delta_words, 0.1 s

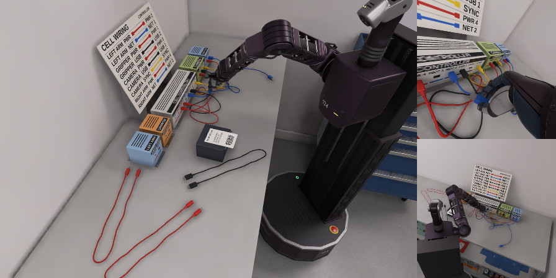R 14 743 995, -18 98 -3, -16 0 99, 10, tips 12 27 105, 20 49 106, 5 51 105, -8 35 47, -18 35 43. Base. Camera 831, 0 73 68, 100 0 0

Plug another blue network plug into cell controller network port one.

R left 18 down 6 near 30 cw 14 close 10t502514495i499492498m500494497r500500500l500500500 B500500500
